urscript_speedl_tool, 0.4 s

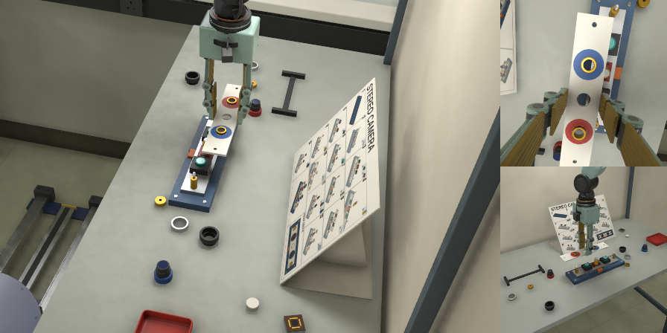R 14 913 1207, 2 100 1, -98 2 19, 55. Base. Camera 1851, 5 67 74, 100 -8 0

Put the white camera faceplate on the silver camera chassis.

speedl(in_tool([0.095, 0.071, 0.047, 0.00, 0.00, 0.00]), a=5)
rq_move(189)
set_base([0.000, 0.000, 0.000])
